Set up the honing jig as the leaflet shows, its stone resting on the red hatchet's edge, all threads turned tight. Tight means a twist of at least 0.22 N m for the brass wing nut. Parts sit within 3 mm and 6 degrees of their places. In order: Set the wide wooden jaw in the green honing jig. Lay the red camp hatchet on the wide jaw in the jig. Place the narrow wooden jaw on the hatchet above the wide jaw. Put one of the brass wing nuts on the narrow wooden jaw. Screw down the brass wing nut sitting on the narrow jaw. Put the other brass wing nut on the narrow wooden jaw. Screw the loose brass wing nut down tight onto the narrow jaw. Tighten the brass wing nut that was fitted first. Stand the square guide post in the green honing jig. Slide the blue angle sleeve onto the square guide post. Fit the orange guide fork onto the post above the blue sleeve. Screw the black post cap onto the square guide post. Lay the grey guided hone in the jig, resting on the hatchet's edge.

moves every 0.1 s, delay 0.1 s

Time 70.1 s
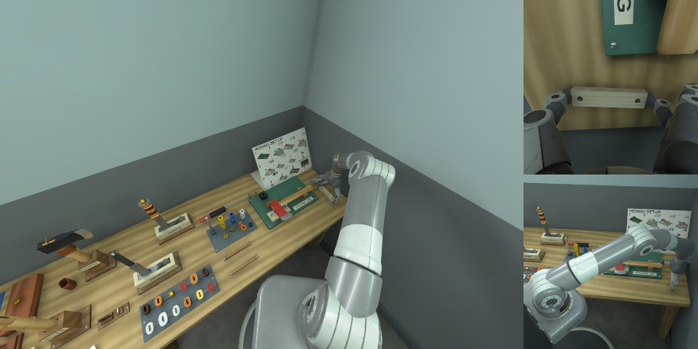C547 R601723420499600501455499589126t500422676i530621661m500571678r470624658e580598341

Ri500493506r500492507
Rt500522502i500494504m500468500r500492506
Ri500496503r500492506
Ri500496502r500493505
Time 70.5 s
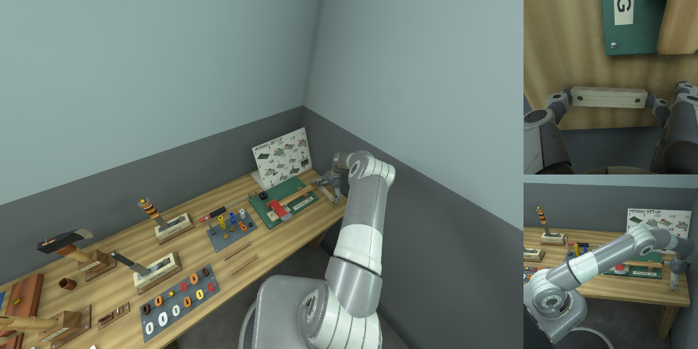C547 R602723420499600501455499589123t500423676i530611668m500570678r470613667e580598341

R500499500i500495503
R499491500
R496480499501502500500i500494503r500501499
R485473493501508499500
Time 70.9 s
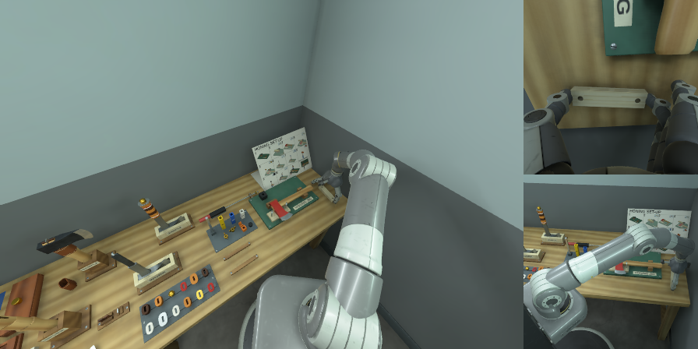C547 R601721420499600501455499590123t500423676i530606671m500570678r470606671e580597341

R472471486500515500500i500494503
R462472483499519500500i500494503
R459473481499521500500
R457477480500523500500i500495502
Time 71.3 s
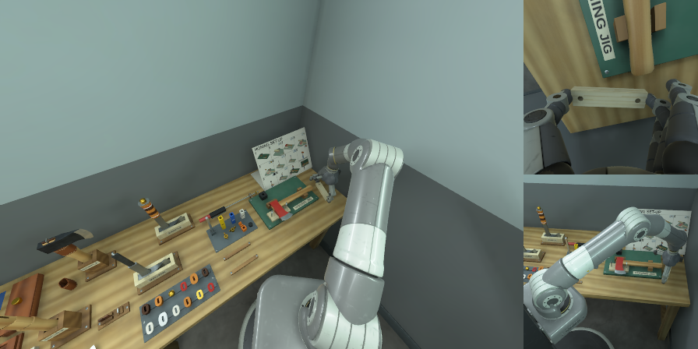C547 R588708414500600502478498598123t500423676i530599674m500570678r470603673e573580338

R455482479500524500500
R454488478499524501500
R453493478499525501500
R452496478499525500500
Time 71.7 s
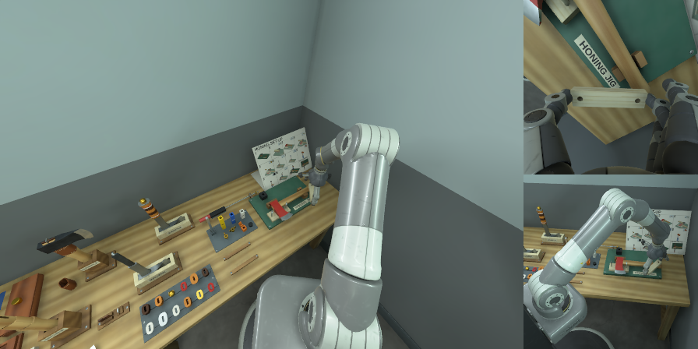C547 R568701405500600502515498599123t500423676i530595676m500570678r470603673e560565333

R452497478499525500500e468484492
R452496478500525500500
R453495477500525501500
R453492477499525501500
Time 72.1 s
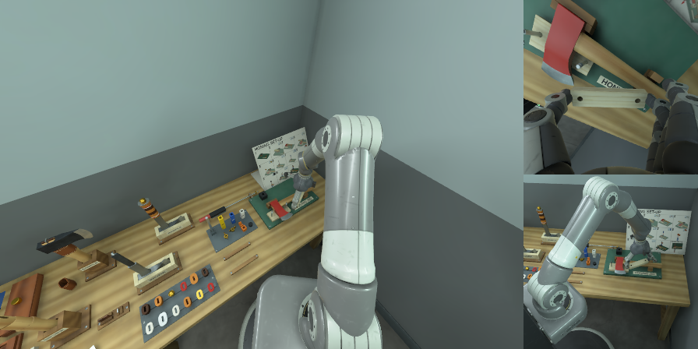C547 R547699395501600502552498586123t500423675i530595676m500570678r470603673e544557329

R453491478499524500500
R456491480499523500500
R462493482500520500500
R476502488500513500500
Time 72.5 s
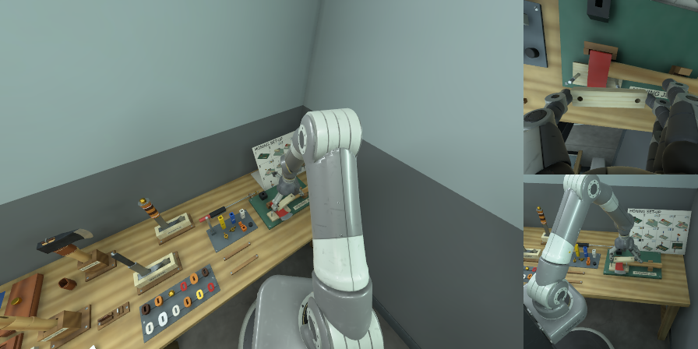C547 R527696386501600501579498561123t500423675i530595676m500570678r470603673e529550323

R488509495499506500500
R496509499
hold
hold
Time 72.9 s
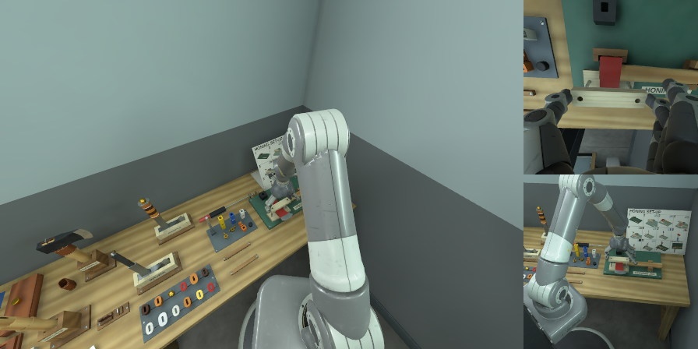C547 R522698383502600500584498554123t500423675i530595676m500570678r470603673e523551322

hold
hold
hold
hold
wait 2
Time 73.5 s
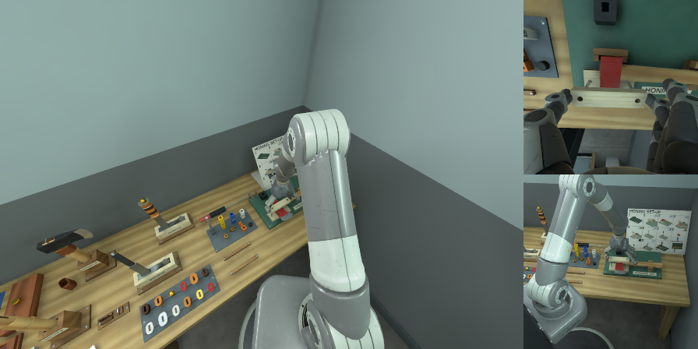C547 R522698383502600500584499554123t500423675i530595676m500570678r470603673e524551323

R500501500501501500500
R500503500
R500505500501500501500
R500506500501500501500
R500506500
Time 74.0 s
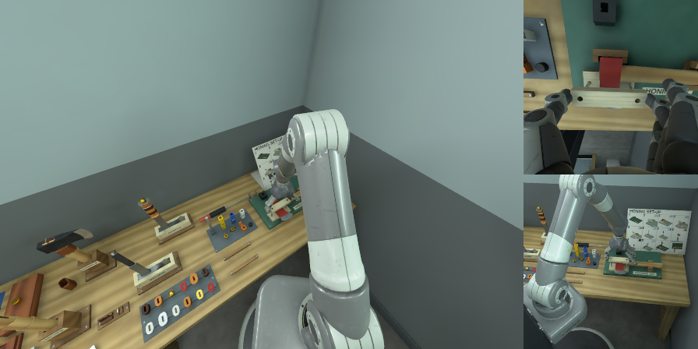C547 R522699384501600502584498553123t500423675i530595676m500570678r470603673e524551323

R500505500
R500505500
R500505500
R500505500
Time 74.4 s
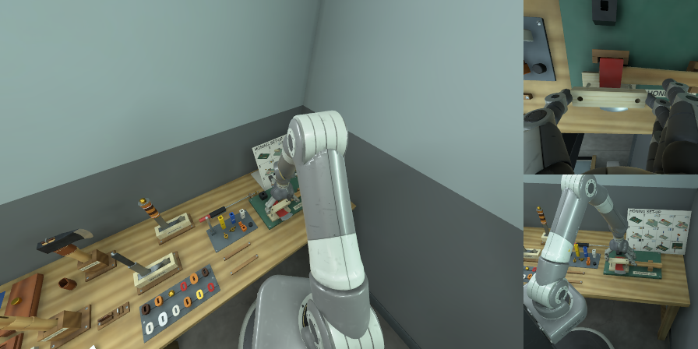C547 R522702384501600502585498553123t500423675i530595676m500570678r470603673e524553325

R500506500
R501506500
R501505500
R500505500
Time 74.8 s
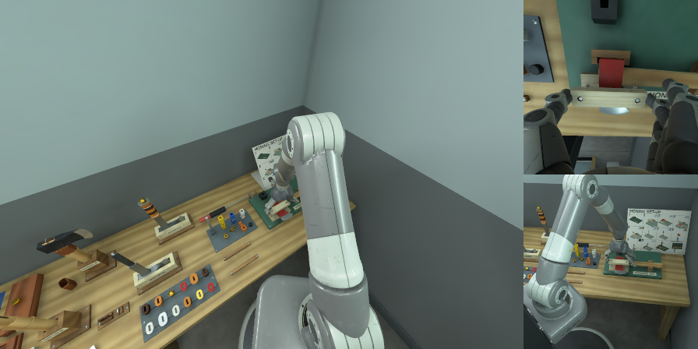C547 R522705384501600502585498553123t500423675i530595676m500570678r470603673e524554326

R500505500
R500505500
R500506500
R500505500
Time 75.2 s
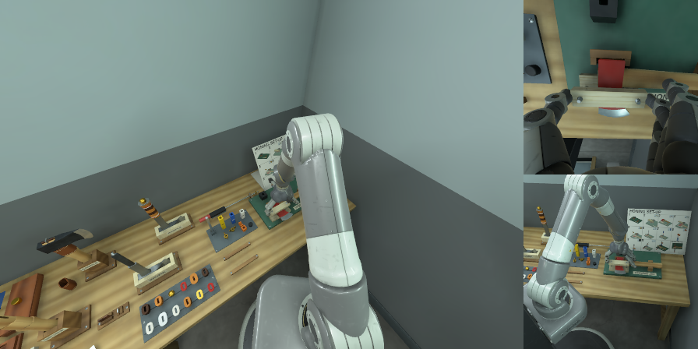C547 R522707384501600502585498553123t500423675i530595676m500570678r470603673e524556327

R500503500501501500500
hold
R500502500500500500500
hold
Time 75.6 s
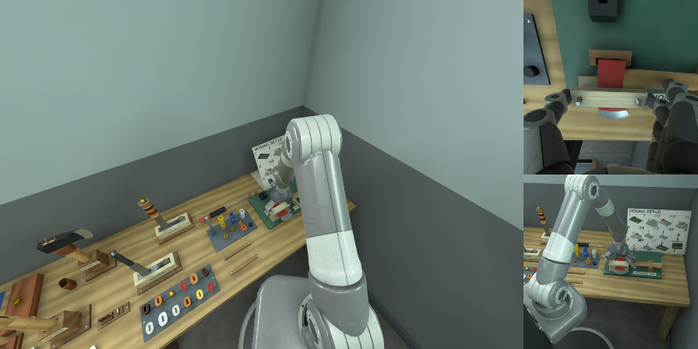C547 R522708384501600503585498553123t500423675i530595676m500570678r470603673e523556328

R500500500
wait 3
R500501500t500519503i500499500m500471500
R500502500t500508502m500487501r500502499
R500502500500501500500t500499500i500501500m500501500r500501500
Rt500499500i500501500m500502500
